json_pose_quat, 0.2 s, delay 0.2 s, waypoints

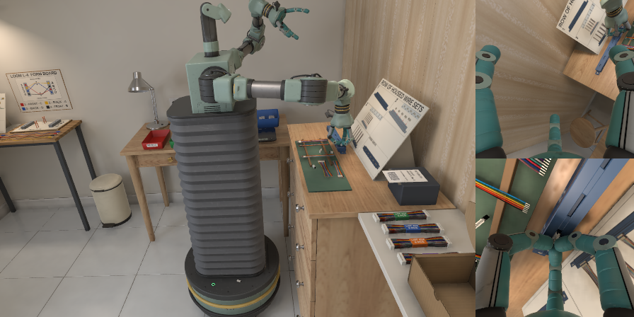R 561 -99 974, 5 0 -100, 100 0 5, 2, tips 0 -11 133, 6 5 133, -6 5 132. L 407 247 1430, 77 -40 -49, -56 -79 -25, 142, tips 0 82 147, 71 -41 147, -71 -41 147. Base. Camera 228 -1411 1588, -9 89 -45, 99 5 -9
{"right": {"position": [0.561, -0.099, 0.974], "rotation": [0.016, 0.707, 0.707, 0.017], "gripper": 0.002, "thumb": [0.000, -0.011, 0.133], "index": [0.006, 0.005, 0.133], "middle": [-0.006, 0.005, 0.132]}, "left": {"position": [0.407, 0.247, 1.430], "rotation": [0.046, 0.801, -0.324, 0.502], "gripper": 0.142, "thumb": [0.000, 0.082, 0.147], "index": [0.071, -0.041, 0.147], "middle": [-0.071, -0.041, 0.147]}, "base": [0.000, 0.000, 0.000]}

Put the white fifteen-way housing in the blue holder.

{"right": {"position": [0.560, -0.099, 0.959], "rotation": [0.000, 0.704, 0.710, 0.000], "gripper": 0.000, "thumb": [0.000, -0.004, 0.129], "index": [-0.001, -0.001, 0.126], "middle": [0.000, 0.000, 0.127]}, "left": {"position": [0.408, 0.248, 1.429]}}
